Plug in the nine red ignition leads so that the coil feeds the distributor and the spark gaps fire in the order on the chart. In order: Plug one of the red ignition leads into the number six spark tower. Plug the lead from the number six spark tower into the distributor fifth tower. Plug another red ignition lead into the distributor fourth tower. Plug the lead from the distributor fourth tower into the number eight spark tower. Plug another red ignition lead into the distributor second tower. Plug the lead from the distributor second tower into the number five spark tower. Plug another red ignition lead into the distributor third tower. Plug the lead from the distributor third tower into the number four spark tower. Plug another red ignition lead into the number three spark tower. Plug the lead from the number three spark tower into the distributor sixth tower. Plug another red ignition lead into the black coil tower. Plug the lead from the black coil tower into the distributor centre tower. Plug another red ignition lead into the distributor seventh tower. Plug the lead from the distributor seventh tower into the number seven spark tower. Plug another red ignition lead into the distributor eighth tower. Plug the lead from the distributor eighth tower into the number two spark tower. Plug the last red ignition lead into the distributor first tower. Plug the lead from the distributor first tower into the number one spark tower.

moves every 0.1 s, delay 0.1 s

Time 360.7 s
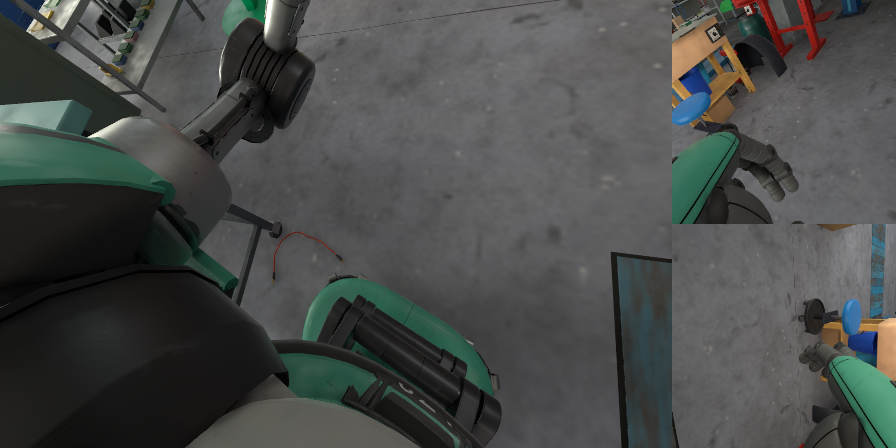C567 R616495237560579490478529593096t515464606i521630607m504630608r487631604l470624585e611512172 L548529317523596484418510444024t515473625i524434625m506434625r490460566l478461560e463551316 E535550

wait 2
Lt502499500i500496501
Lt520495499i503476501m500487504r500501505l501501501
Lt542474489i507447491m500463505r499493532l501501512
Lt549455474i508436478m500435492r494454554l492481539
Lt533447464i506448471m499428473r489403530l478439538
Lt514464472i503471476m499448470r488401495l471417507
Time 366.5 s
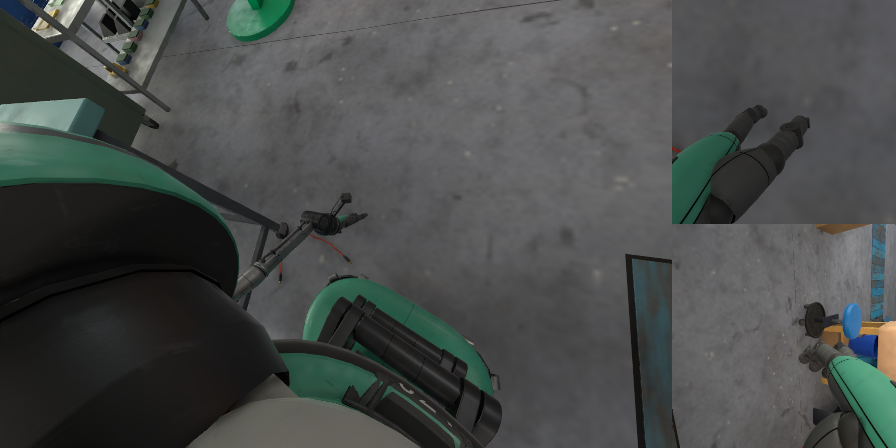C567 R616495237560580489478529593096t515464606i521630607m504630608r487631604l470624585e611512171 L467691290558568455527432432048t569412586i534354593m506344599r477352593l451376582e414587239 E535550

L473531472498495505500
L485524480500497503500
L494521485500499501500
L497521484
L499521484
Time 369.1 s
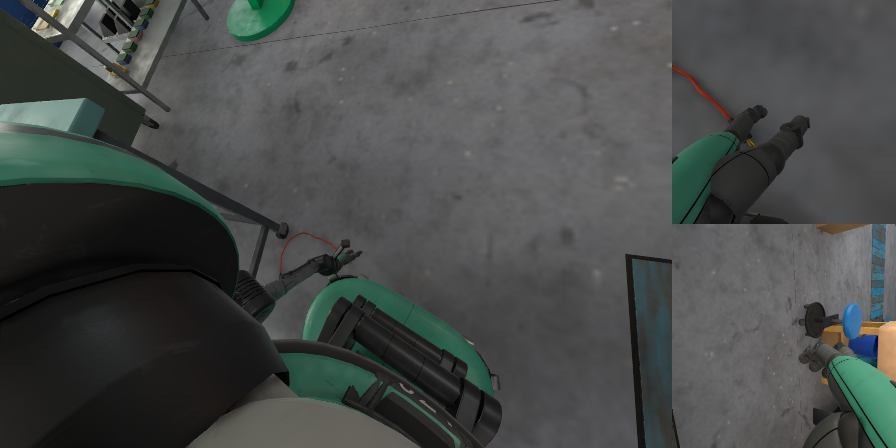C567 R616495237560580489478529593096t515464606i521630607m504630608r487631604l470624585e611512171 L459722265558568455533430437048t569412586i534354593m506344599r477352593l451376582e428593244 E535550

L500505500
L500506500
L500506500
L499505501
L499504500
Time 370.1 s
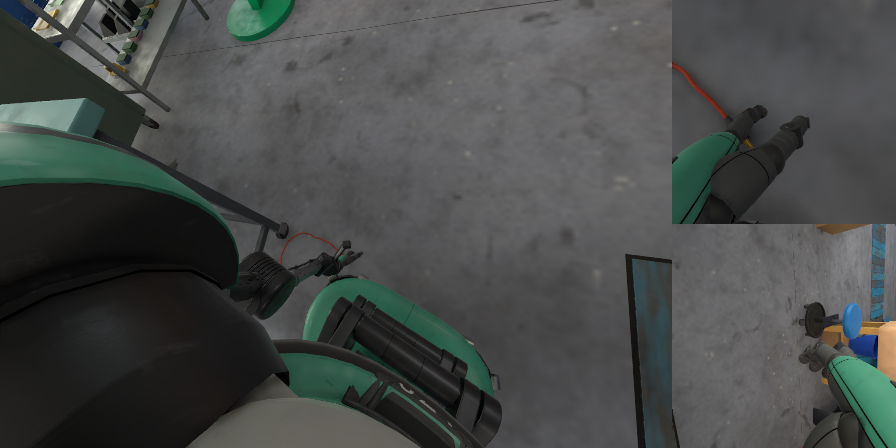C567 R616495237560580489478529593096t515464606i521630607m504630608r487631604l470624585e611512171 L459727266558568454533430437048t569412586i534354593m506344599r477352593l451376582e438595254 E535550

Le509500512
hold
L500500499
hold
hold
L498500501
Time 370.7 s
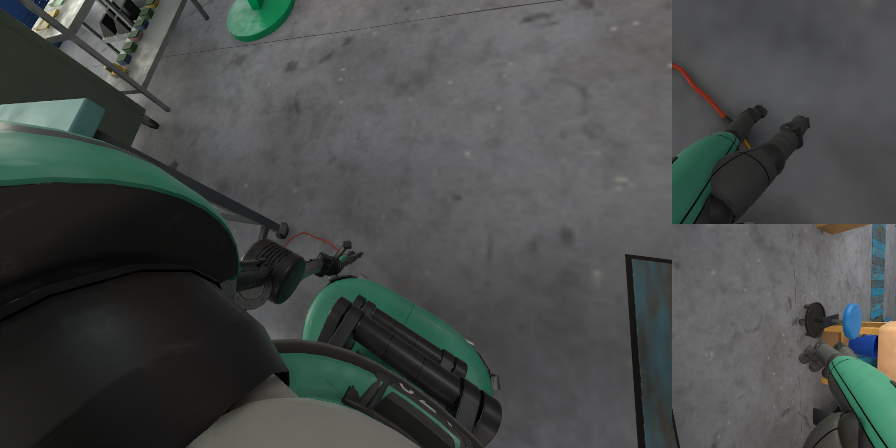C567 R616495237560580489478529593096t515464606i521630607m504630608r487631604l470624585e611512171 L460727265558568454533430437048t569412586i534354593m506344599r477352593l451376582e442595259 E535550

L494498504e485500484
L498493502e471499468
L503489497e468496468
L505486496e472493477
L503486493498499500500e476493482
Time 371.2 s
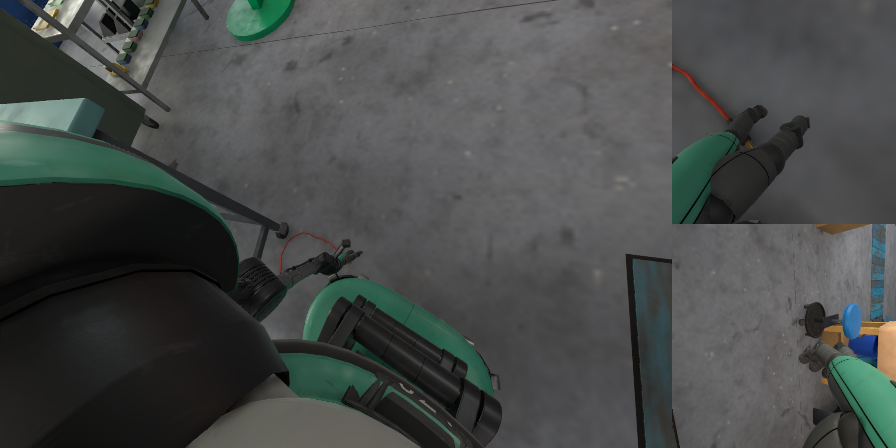C567 R616495237560580489478529593096t515464606i521630607m504630608r487631604l470624585e611512172 L459724266557568454533430437048t569412586i534354593m506344599r477352593l451376582e433594250 E535550

L504488489496499500500e482494484
L504493487495499500500
L504497487495499499500
hold
hold
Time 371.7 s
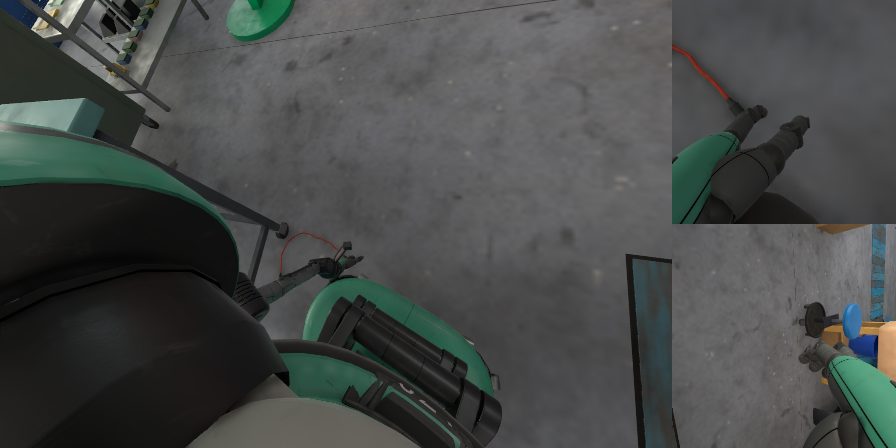C567 R616495237560580489478529593096t515464606i521630607m504630608r487631604l470624585e611512172 L461720260558565450534425442048t569412586i534354593m506344599r477353593l451376582e425592243 E535550

L500500500
hold
B501501500
B505505500
B512511500
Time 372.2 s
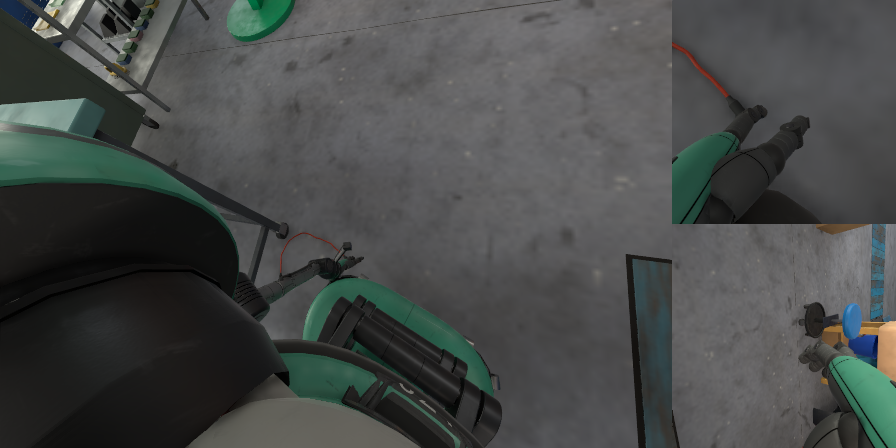C567 R616495237560580489478529593096t515464606i521630607m504630608r487631604l470624585e611512172 L461720260558564450534425443048t569412586i534354593m506344599r477352593l451376582e425592243 E535550

B516514500
B513511500
L500499500
hold
hold
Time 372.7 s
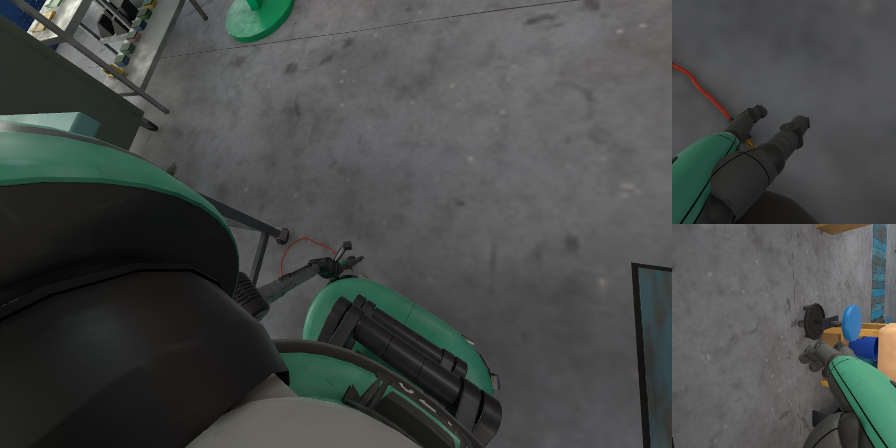C568 R616495237560580489478530593096t515464606i521630607m504630608r487631604l470624585e611512171 L461720259558564450533425443048t569412586i534354593m506344599r477352593l451376582e425592242 E535550

hold
hold
hold
hold
hold
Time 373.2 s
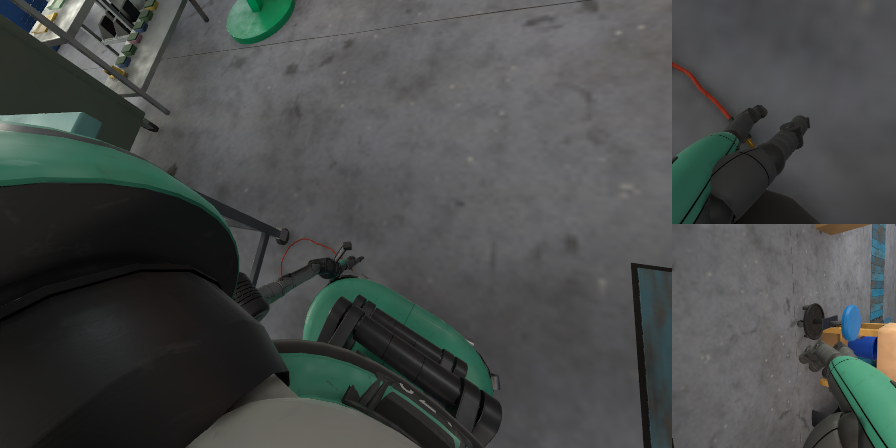C567 R616495237560580489478529593096t515464606i521630607m504630608r487631604l470624585e611512172 L461720260558564450533425443048t569412586i534354593m506344599r477352593l451376582e425592243 E535550

hold
hold
L500502500
L499504499
L499505498
L498505498500500501500
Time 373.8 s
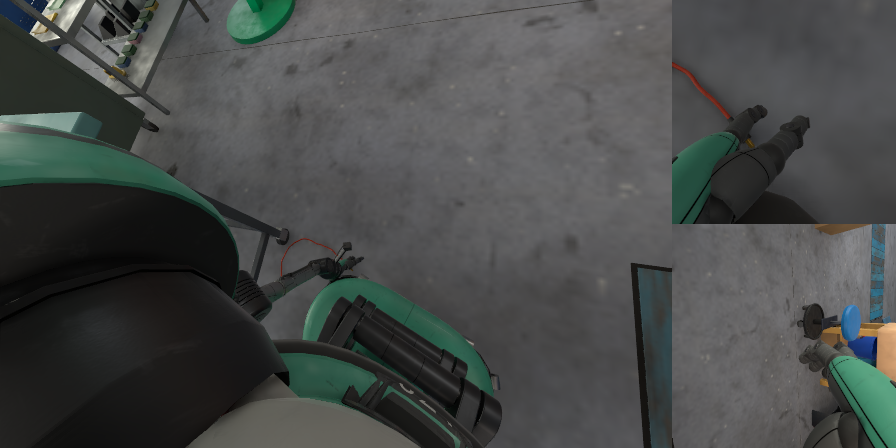C567 R616495237560580489478529593096t515464606i521630607m504630608r487631604l470624585e611512171 L461721260558564450533425443048t569412586i534354593m506344599r477352593l451376582e426593244 E535550

L499505500
L500506500
L500506500
L500506501
L500505500
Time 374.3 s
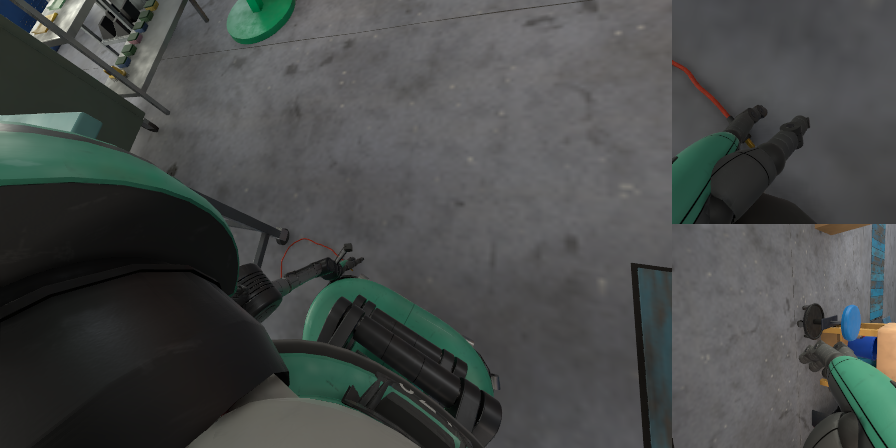C567 R616495237560580489478529593096t515464606i521630607m504630608r487631604l470624585e611512171 L460724259558565450534426443048t569412586i534354593m506344599r477352593l451376582e431594247 E535550

L500505500
L499504500
L500504500
L500503500
L500503500
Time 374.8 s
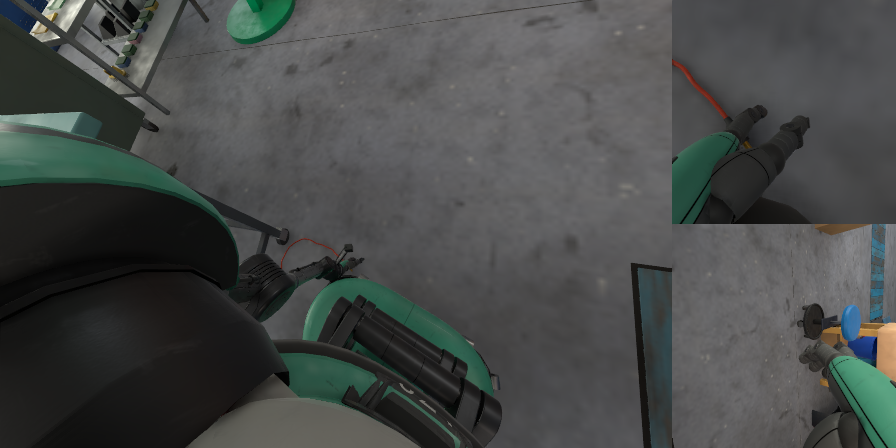C567 R616495237560580489478529593096t515464606i521630607m504630608r487631604l470624585e611512172 L461727259558565450534426443048t569412586i534354593m506344599r477352593l451376582e437595251 E535550

L499500500m500498497
L500499501m498496495
Lm498495493
L501498501497500497500m496495492
hold
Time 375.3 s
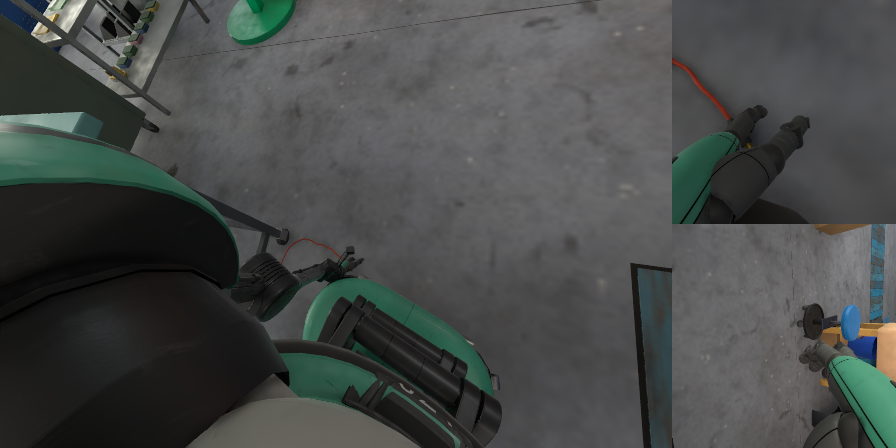C567 R616495237560580489478529593096t515464606i521630607m504630608r487631604l470624585e610512172 L460728260555569453537429440047t569412586i534354593m508347603r477352593l451376582e438595252 E535550

Lm496493489
L500496500495501495500m495491487
L499493499494501491500m495490485
L499491499494501487500m495490484e504500520
L499491500m494490483e505499522
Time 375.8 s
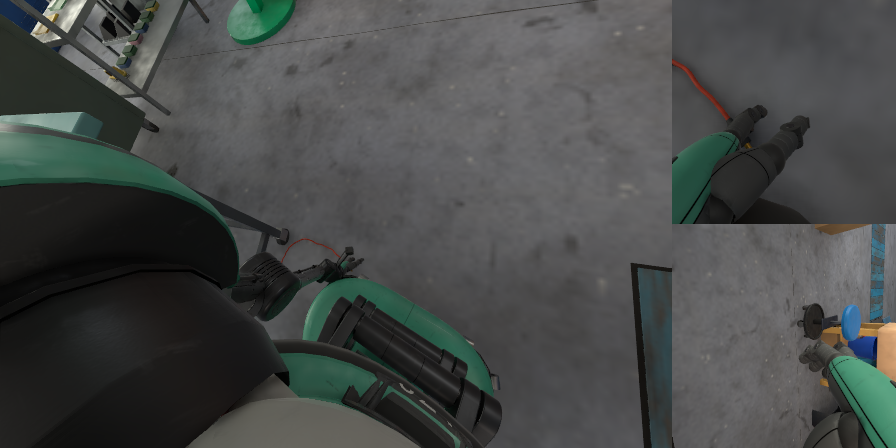C567 R616495237560580489478529593096t515464606i521630607m504630608r487631604l470624585e610512172 L460727259558567453534428440047t569412586i534354593m508345601r477352593l451376582e439595252 E535550

L501493501495500493500m494490482e502499515
Lm495491482
Lm496492485
Lm496493486
Lm498496490r501500501
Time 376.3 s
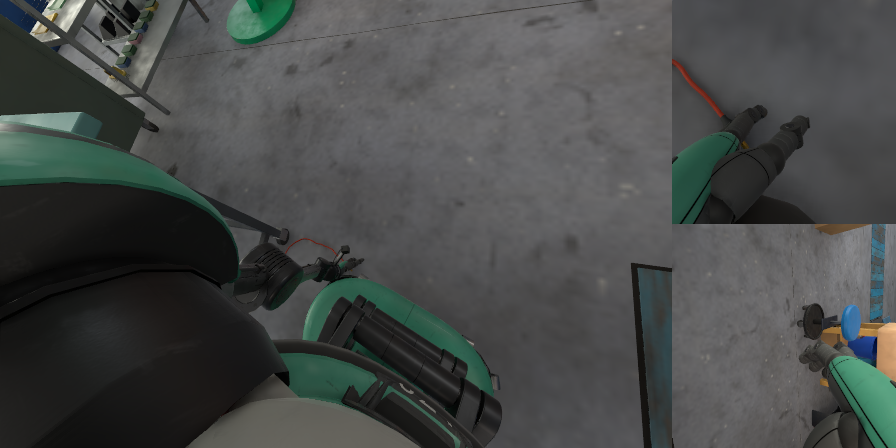C567 R616495237560580489478529593096t515464606i521630607m504630608r487631604l470624585e611512172 L460726259561562451530425442050t569412586i534354593m504340592r477353593l451376582e440595256 E535550

Lm499499495
Lm500499496r501500501
Lm501500497
Li500500501m503502504
Li499500501m503502504r500500499
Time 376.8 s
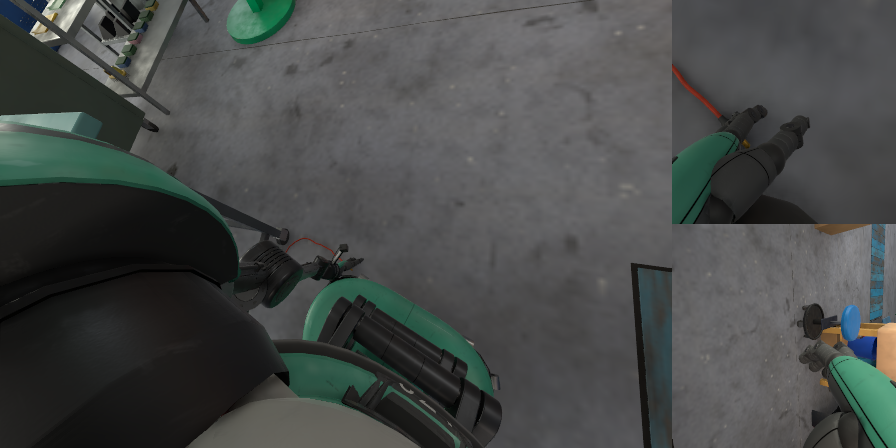C567 R616495237560580489478529593096t515464606i521630607m504630608r487631604l470624585e611512172 L460725259562560450528423443051t569412586i534354593m503338589r477352593l451376582e440595257 E535550

Lt498495496i497501502m501504506r501500500
Lt493489491i495502503m500504506r502501501l502500501
Lt490488491i494502503m499505507r504502503l505500502
Lt492491493m499505506r505503504l507500502
Lt493494496r503502503l507499501
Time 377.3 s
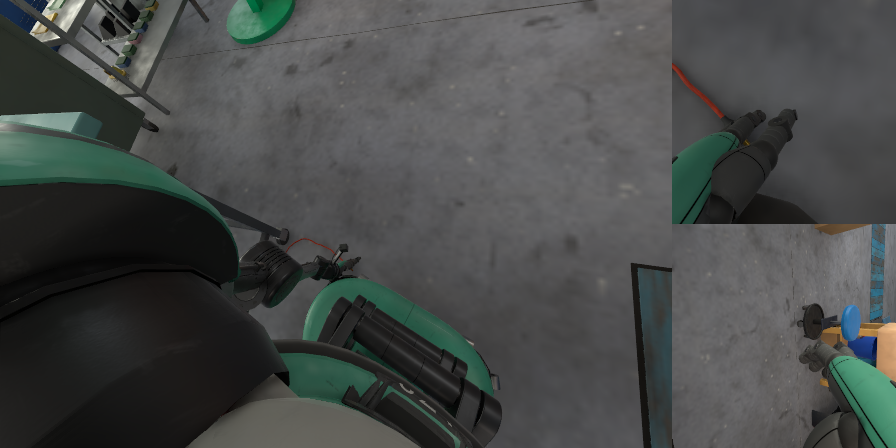C567 R616495237560580489478529593096t515464606i521630607m504630608r487631604l470624585e611512172 L460725259562560450528423443039t563403579i529356596m506342597r479353595l453376583e440595257 E535550

Lt495496498r503501502
Lm498504505r503501501
Lr503500500
Lt499499499m497505505r503499499
Lt501500499m496505505r503500500
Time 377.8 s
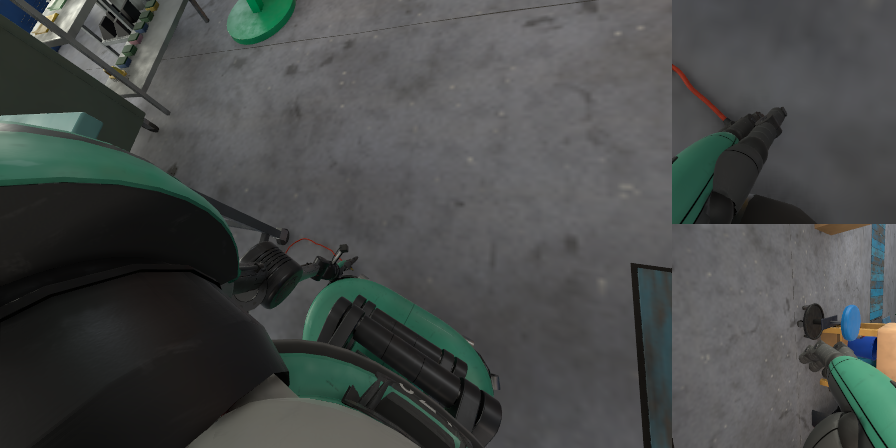C567 R616495237560580489478529593096t515464606i521630607m504630608r487631604l470624585e611512172 L459726260561562451530424442031t556397575i527356597m507345600r481356598l460376585e440595257 E535550

Lm496505505r503500500
Lt501500500m495504505r503499499
L502497498t499500500r504499499
L502496499m494504505e491500493
L503494498t498499500r504499499e483499487
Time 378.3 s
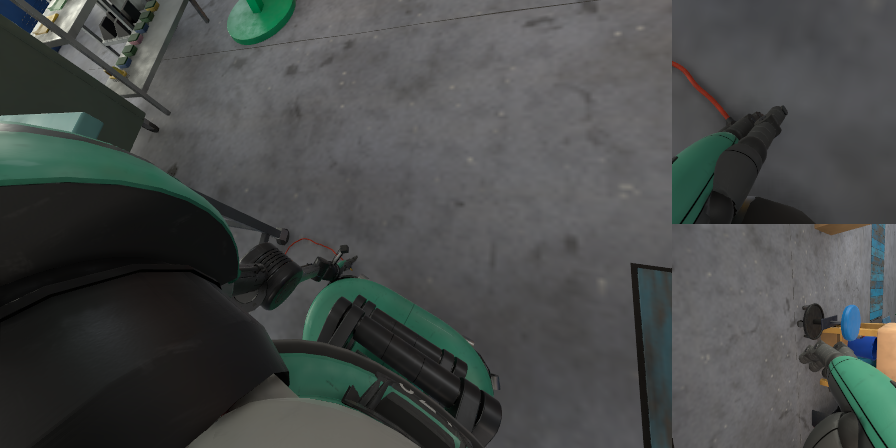C567 R616495237560580489478529593096t515464606i521630607m504630608r487631604l470624585e610512172 L459726260561563452531426441030t557397574i527356597m507347602r482355598l460376585e440595257 E535550

L503492497t499499500m493503504
L501491499
L499491500t498500500r505499498
L500490500t499500500m493502501
L500489500
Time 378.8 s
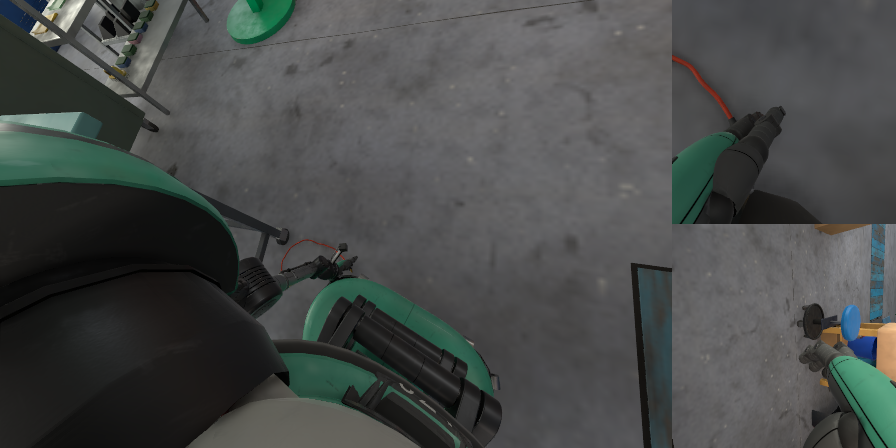C567 R616495237560580489478529593096t515464606i521630607m504630608r487631604l470624585e611512172 L460723259562560450529423443028t555396574i527356597m506348605r481356598l460376585e431594250 E535550

L500490500t501500500m493501499r506499498
L500492500t501500500r506500500
L500494500m493500500r507499498
Lm492501501r507498498
hold
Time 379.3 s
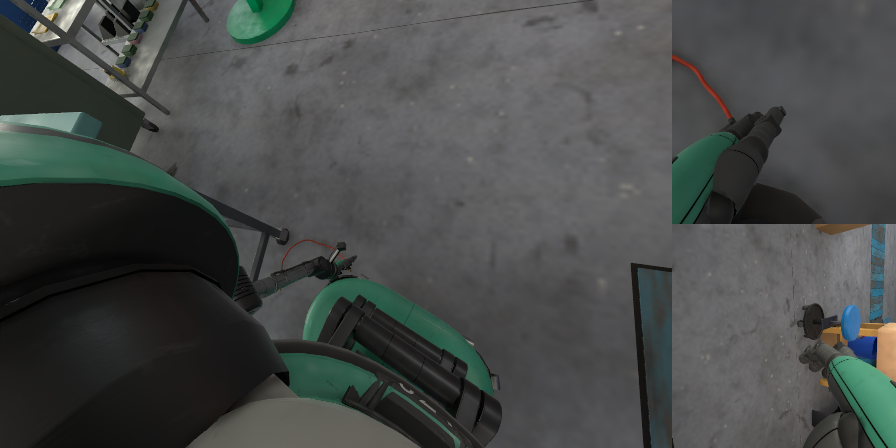C567 R616495237560580489478529593096t515464606i521630607m504630608r487631604l470624585e611512172 L460719259562560450528423443029t556396574i527356597m505348603r481355597l460376585e422591246 E535550

L500499500m492500500r507497498
Lr508499499
Lm492500499r508501501
Lm492500500r509501501
Lr509501501
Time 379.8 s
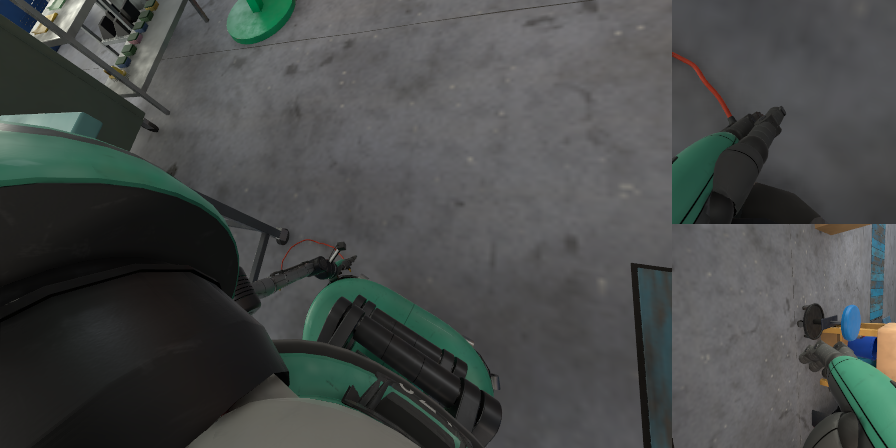C567 R616495237560580489478529593096t515464606i521630607m504630608r487631604l470624585e611512172 L460718259562560450528423443029t556396574i527356597m505348603r481355596l460376585e422591246 E535550

Lm491500499r509501501
Lm491499498
Lm491499498r509501501
Lm491500499
Lr510501501
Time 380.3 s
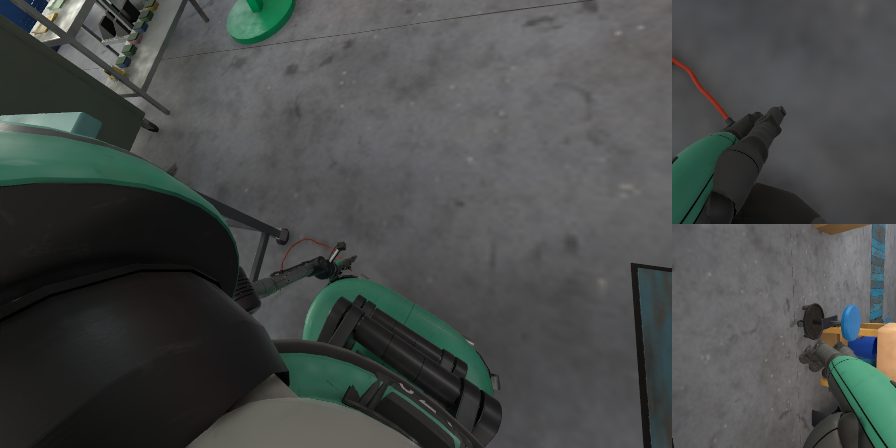C567 R616495237560580489478529593096t515464606i521630607m504630608r487631604l470624585e611512172 L460718259562560450528423443030t556396574i527356597m505346601r481355597l460376585e422591246 E535550

Lm490501500
Lm490501500
hold
Lm490501501r511500500
L500499500m490502501
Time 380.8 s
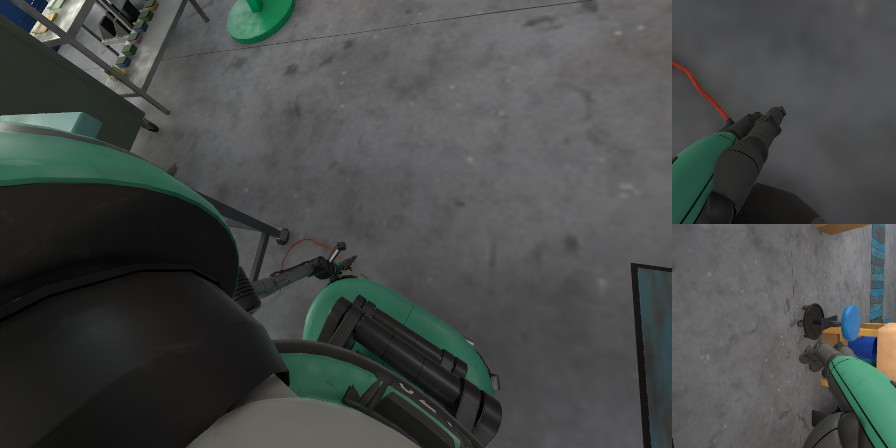C567 R616495237560580489478529593096t515464606i521630607m504630608r487631604l470624585e611512172 L460718259562560450528423443029t556396574i527356597m505347602r481356598l460376585e422591246 E535550

L500496500m490501501
L499492501m489501500
L499488503m489501501r512499499
L498481507m489501500
L499470513r512499499
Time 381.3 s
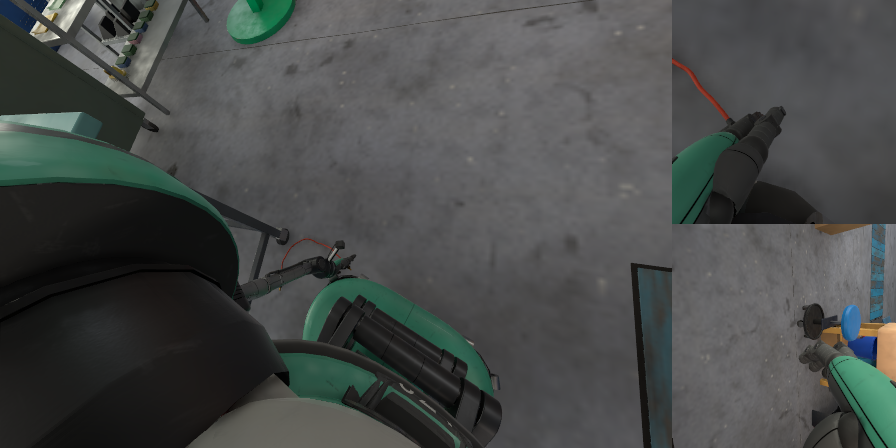C567 R616495237560580489478529593096t515464606i521630607m504630608r487631604l470624585e611512172 L459716260562560450528423443029t556396574i527356597m505347602r481356598l460376585e417589245 E535550

L500463517r512502501
L502461520r513503502
L503462522m488501501r513501501
L504463523r513497496
L505464524r512497496
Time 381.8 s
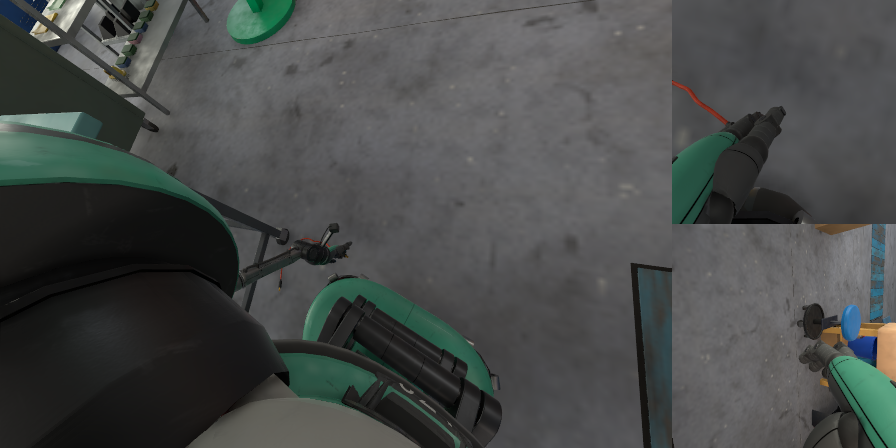C567 R616495237560580489478529593096t515464606i521630607m504630608r487631604l470624585e611512172 L460696270562560450529423443030t556396574i527356597m505345601r482358601l460376585e403580243 E535550

L506464525m488504503r513498497
L507465525m488505504r513497496
L508465525r513497495
L509466526m487502501r513495492
L509467527r513497495
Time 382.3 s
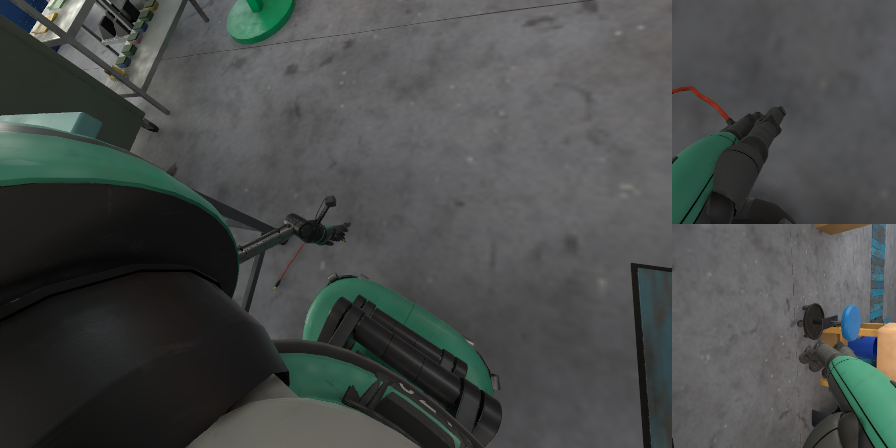C567 R616495237560580489478529593096t515464606i521630607m504630608r487631604l470624585e611512171 L463677283562560450529423443029t556396574i527356597m505347602r482356599l460376585e395574246 E535550

L509467527
L509467527r514497494
L509466526
L509466525m487503502r514496493
L509465524
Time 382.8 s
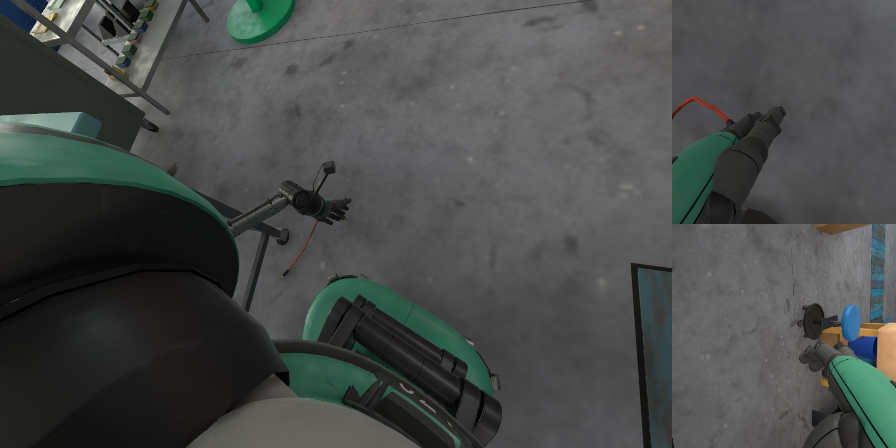C567 R616495237560580489478529593096t515464606i521630607m504630608r487631604l470624585e611512171 L467661296562560450528423443030t555396574i527356597m505346601r482356599l460376585e392571253 E535550

L510464523m486504502r513496492
L510464522r514496492
L511464521r514495491
L510469517m486504503r514495490
L508477512r514494489
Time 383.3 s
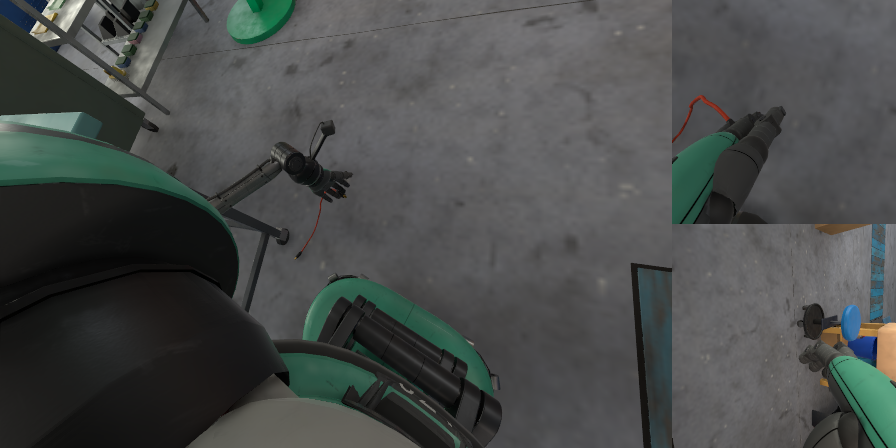C567 R616495237560580489478529593096t515464606i521630607m504630608r487631604l470624585e611512171 L473641309562560450528423443029t555396574i527356597m505346601r482356599l460376585e391568261 E535550

L505486507r514494488
Lr514494487
Lm485504504r514494488
Lm485505504r514495488
Lm486501500r512499494
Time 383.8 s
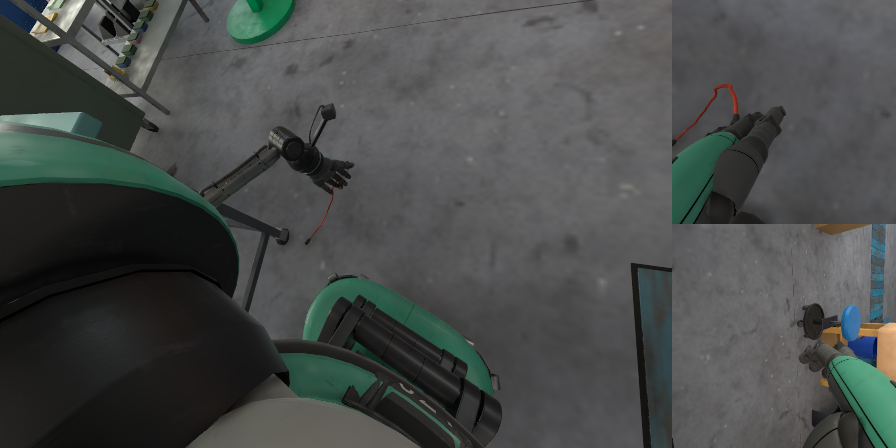C567 R616495237560580489478529593096t515464606i521630607m504630608r487631604l470624585e611512171 L475636312562559449528422443028t555396574i527356597m497350605r490348585l460376585e391568264 E535550

Lm504499499r496503506
Lm509497497r492505511
Lm509497498r493505511
Lm505497497r496503506
Lm504498498r496504506
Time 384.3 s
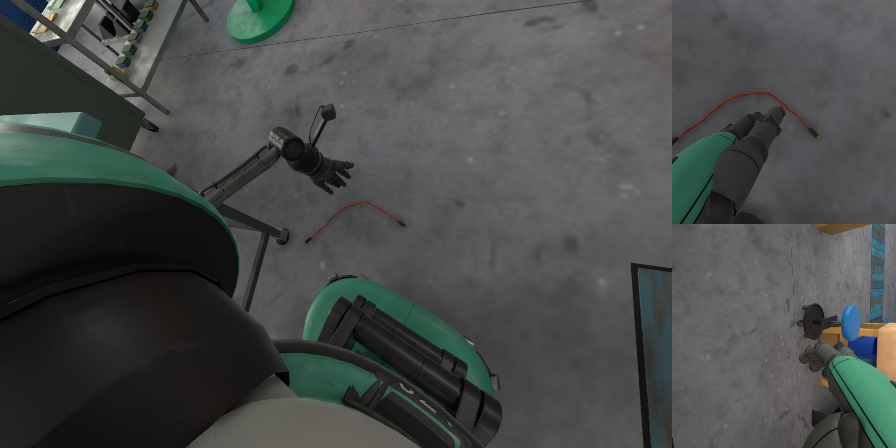C567 R616495237560580489478529593096t515464606i521630607m504630608r487631604l470624585e611512171 L475636312562559449528422443029t555396574i527356597m501348603r486351592l460376585e391568264 E535550

hold
hold
hold
Li499502502
Lt502501501i498514511m500507506r500503502
Lt504504502i497538516m501529517r501517512l501505505
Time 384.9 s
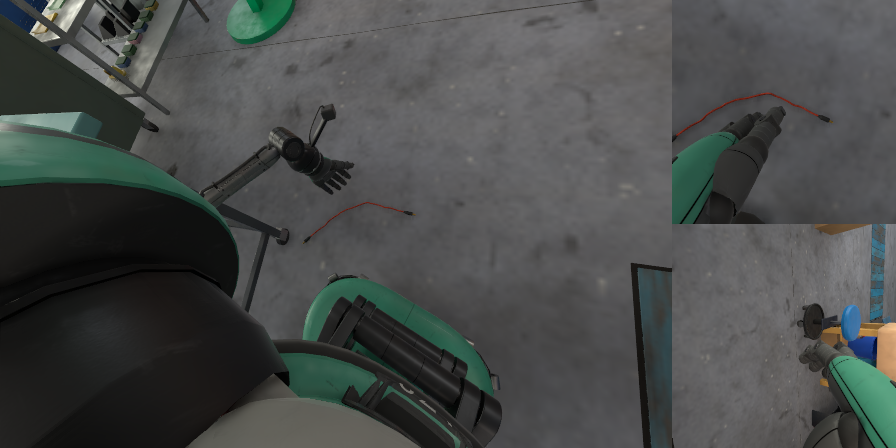C567 R616495237560580489478529593096t515464606i521630607m504630608r487631604l470624585e611512171 L475636312562559449528422443028t556396574i527358598m504347602r483355597l460376585e391568264 E535550

Lt505505503i497552508m501550514r503542517l504524514
Lt506506504i498545497m501555503r503548509l507544511
Lt504503503i499524494m500540493r502544496l507547499
Lt502502503r501526493
Lt502502501i500504498
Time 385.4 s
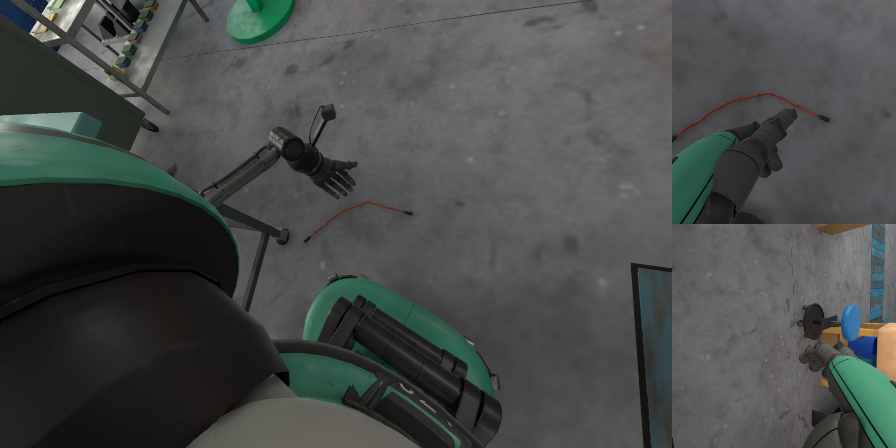C567 R616495237560580489478529593096t515464606i521630607m504630608r487631604l470624585e611512171 L475636312562559449528422443000t563403579i523417607m505413612r486413609l468425595e391568264 E535550

Lr501506498l500503498
Lt499500500l500501499
Lt501501500
hold
Lt501501500
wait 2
Li500498501
Lt501501501i501486507m500493504r499497502
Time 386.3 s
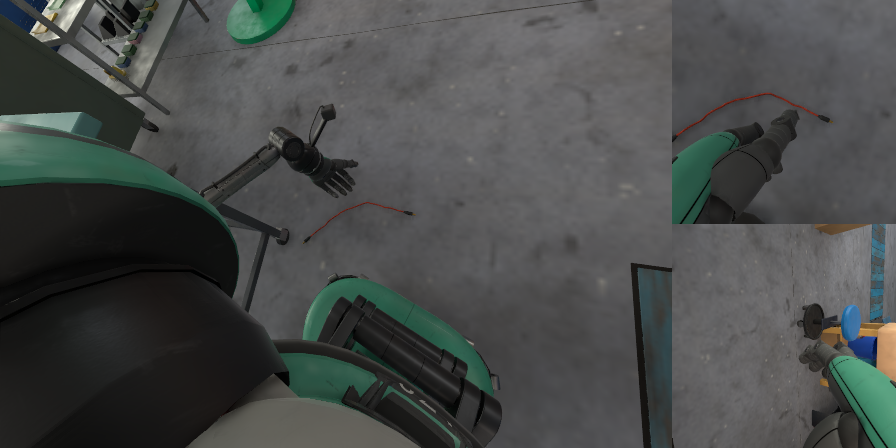C567 R616495237560580489478529593096t515464606i521630607m504630608r487631604l470624585e611512171 L475636312562559449528422443000t565405580i523420605m505416611r487422606l468431591e391568264 E535550

Lt502504503i505461506m500470509r498483508l499493504
Lt504505504i509444493m501444500r494456506l494475508
Lt503506506i509453483m501441485r493446495l487456500
Lm501461480r492451480l485456488
Li503490489r495473481l489472485
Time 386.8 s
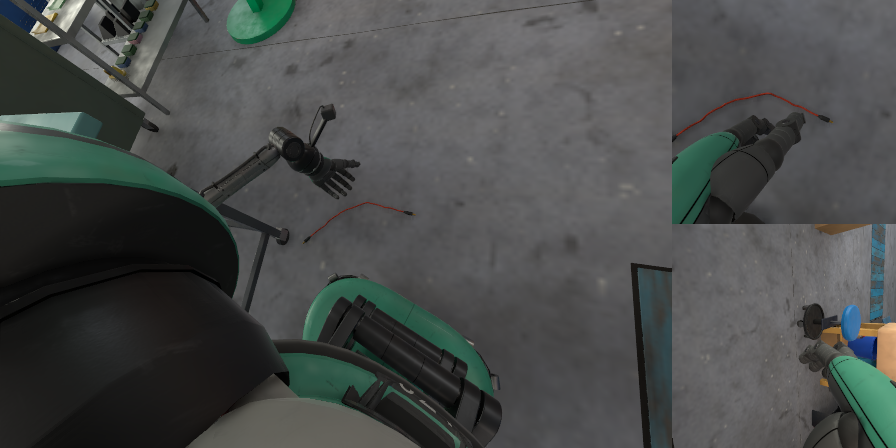C567 R616495237560580489478529593096t515464606i521630607m504630608r487631604l470624585e611512171 L475636312562559449528422443032t568410584i531363604m505362614r482380613l462406599e391568264 E535550

Lt500501501m500493493
Lm500496496r499496496l498496495
hold
B501500499
B504500495
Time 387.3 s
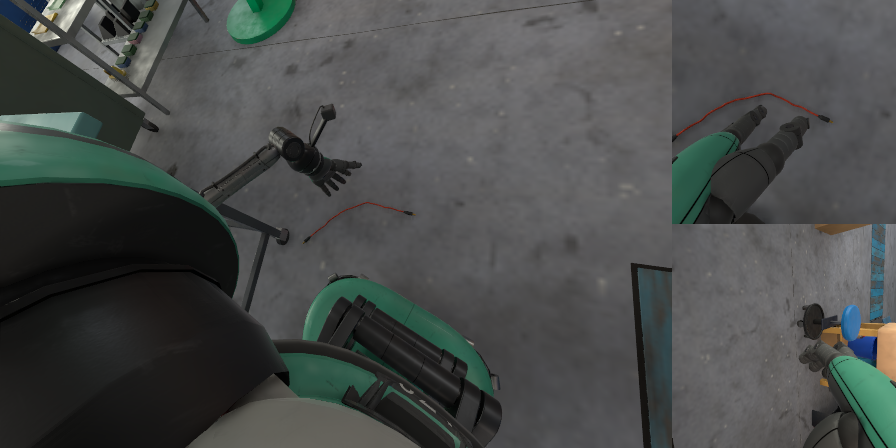C567 R616495237560580489478529593096t515464606i521630607m504630608r487631604l470624585e611512171 L475636312562559449528422443049t568412587i534353592m506343598r477352593l451377583e391568264 E535550

B510500489
B516501483
B522501476
B527501470
B532501466
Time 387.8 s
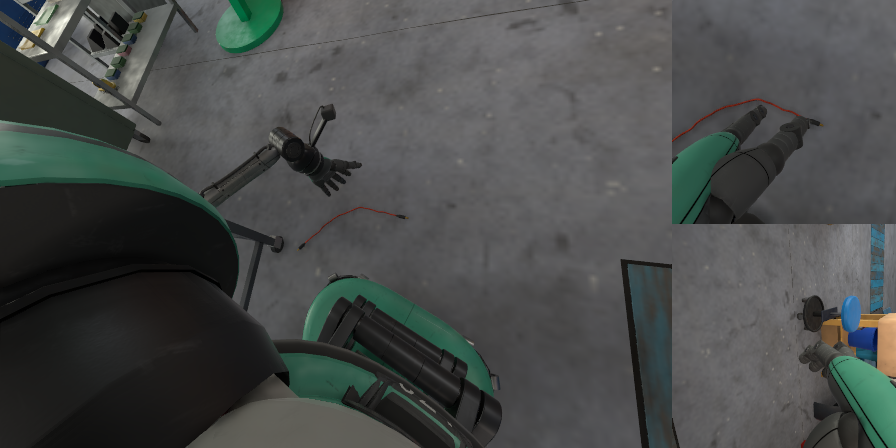C567 R616495237560580489478529593096t515464606i521630607m504630608r487631604l470624585e611512172 L475636312562559449528422443049t568412587i534353592m506343598r477352593l451376582e391568264 E535550

B535501462
B538500459
B540500457
B541500455
B540500455
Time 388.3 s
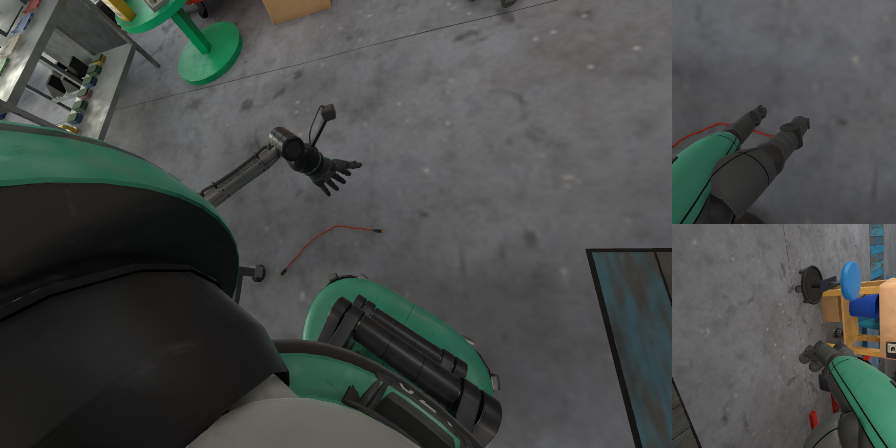C567 R616495237560580489478529593096t515464606i521630607m504630608r487631604l470624585e611512172 L475636312562559449528422443049t568412587i534353592m506343598r477352593l451376582e391568264 E535550

B539501457
B537501460
B534501463
B530500467
B526500471
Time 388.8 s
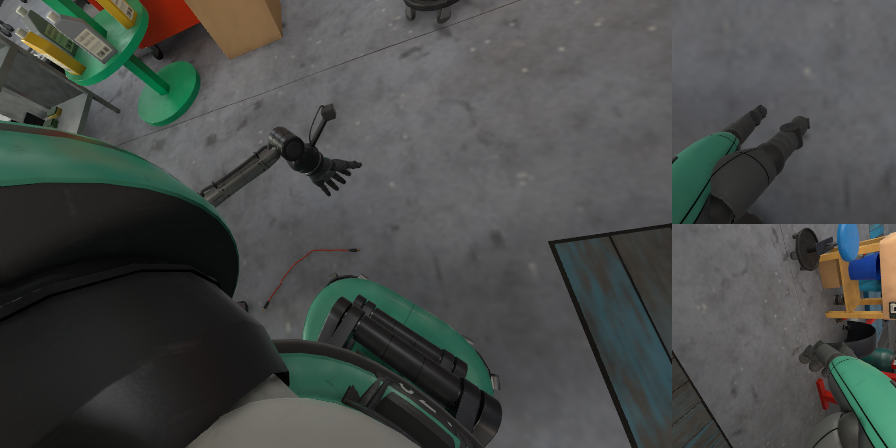C567 R616495237560580489478529593096t515464606i521630607m504630608r487631604l470624585e611512171 L475636311562559449528422443049t568412587i534353592m506343598r477352593l451376582e393568266 E535550

B521501477
B515501484
B508500491
hold
hold
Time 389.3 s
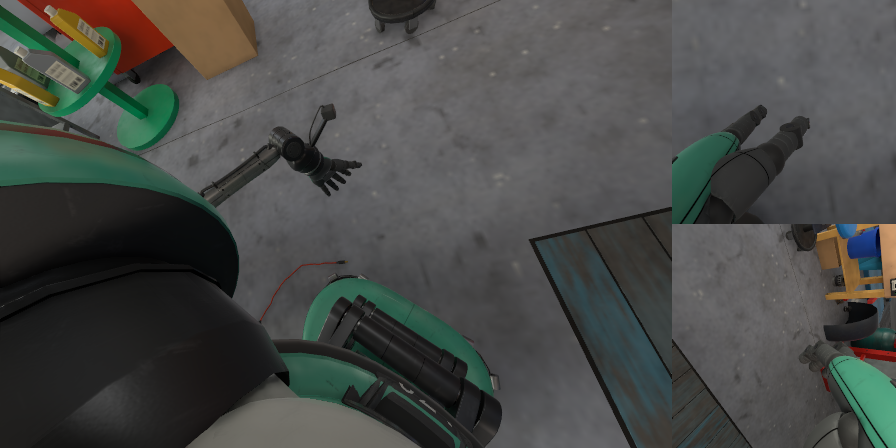C567 R616495237560580489478529593096t515464606i521630607m504630608r487631604l470624585e611512171 L475636311562559449528422444049t568412587i534353592m506343598r477352593l451376582e391568264 E535550

hold
hold
hold
hold
hold
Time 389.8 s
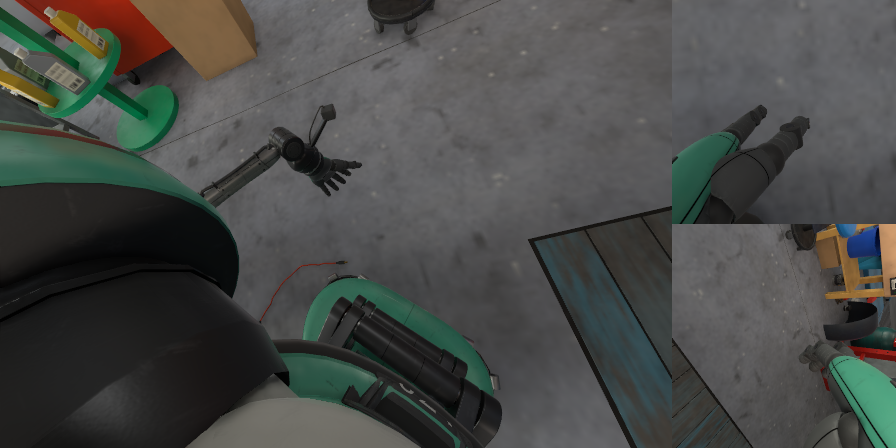C567 R616495237560580489478529593096t515464606i521630607m504630608r487631604l470624585e611512171 L475636312562559449528422443049t568412587i534353592m506343598r477352593l451376582e391568264 E535550

hold
L501502509503496498500
L501506518507490497500
L496513526510483496500
L490522529510477495500
L484534522507473496500
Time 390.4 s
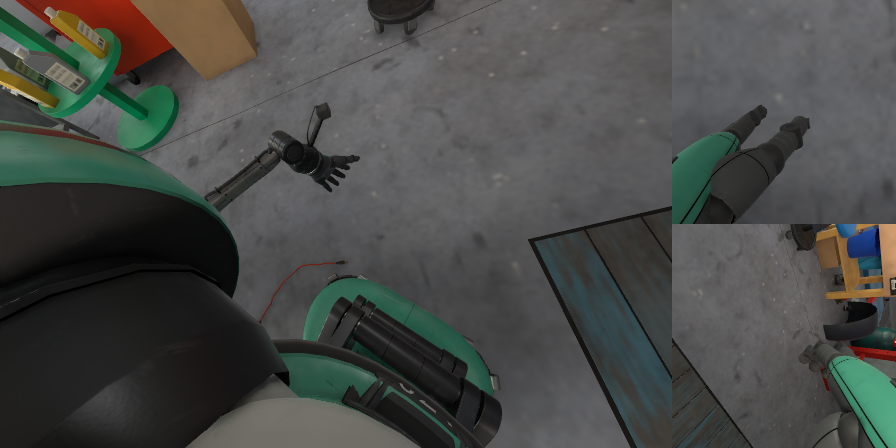C567 R616495237560580489478529593096t515464606i521630607m504630608r487631604l470624585e611512171 L475639319570561463533426441049t568412587i534353592m506343598r477352593l451376582e392570260 E535550

L479546510504472497500
L478555494500475498500
L480560481497478499500
L485560470495481500500
L488558464495484500500
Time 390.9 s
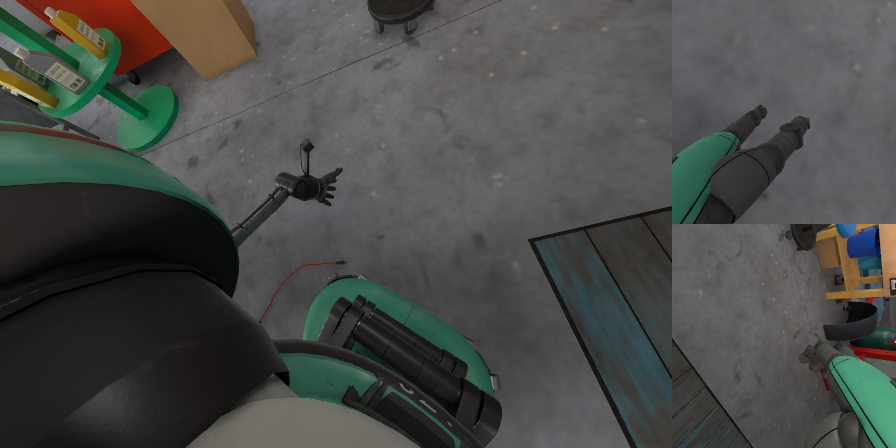C567 R616495237560580489478529593096t515464606i521630607m504630608r487631604l470624585e611512171 L465663323582558500552426457049t568412587i534353592m506343598r477352593l451376582e402580245 E535550

L489555459494487501500
L490553456494490502500e519508485
L488550455494492503500e516507488
L485546455494493504500e516506490
L484540458495495505500
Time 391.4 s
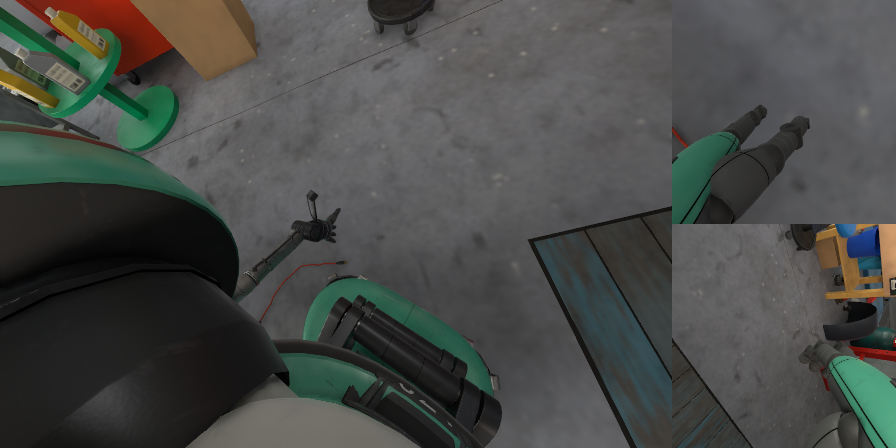C567 R616495237560580489478529593096t515464606i521630607m504630608r487631604l470624585e611512171 L459692302579560512561424477049t568412587i534353592m506343598r477352593l451376582e412585235 E535550

L486533464497498505500
L493529471498499502500
L501525478498500500500
L507521484499500499500
L508519487500500499500
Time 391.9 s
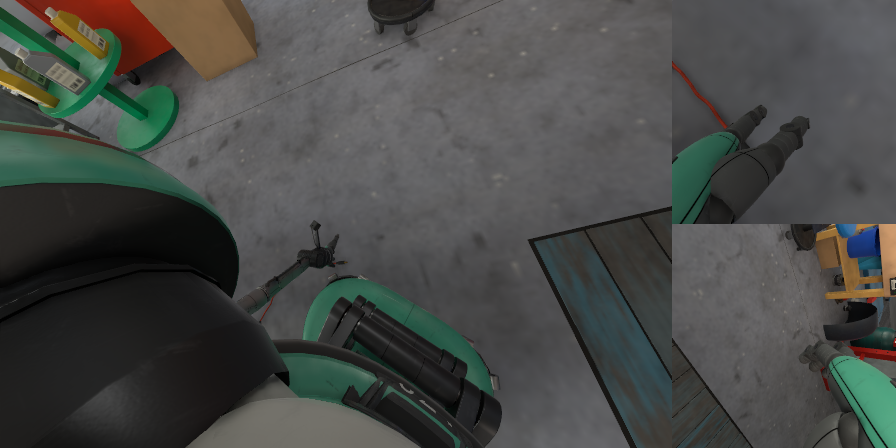C567 R616495237560580489478529593096t515464606i521630607m504630608r487631604l470624585e611512171 L455710285576564512565426485049t568412587i534353592m506343598r477352593l451376582e418588235 E535550

L505519490
L501517492
L497513495501500501500
L494508497501500502500
L496504498
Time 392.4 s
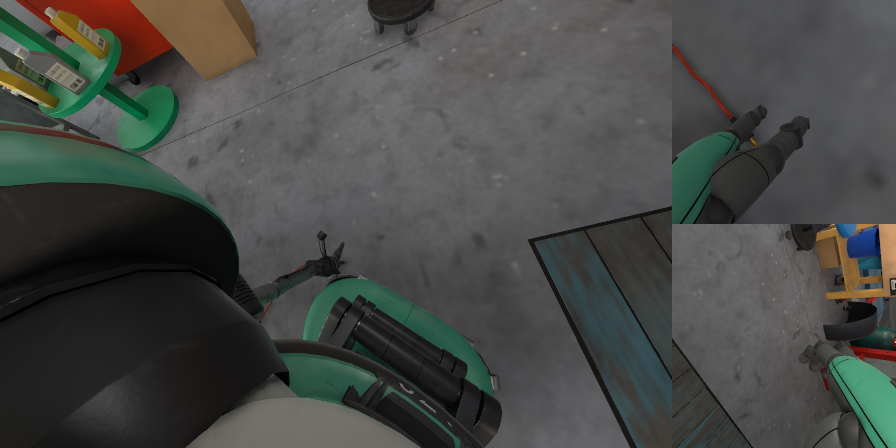C567 R616495237560580489478529593096t515464606i521630607m504630608r487631604l470624585e611512171 L457719279577563513564425484049t568412587i534353592m506343598r477352593l451376582e423592243 E535550

hold
hold
hold
L504504499499501500500
L506508499499502500500
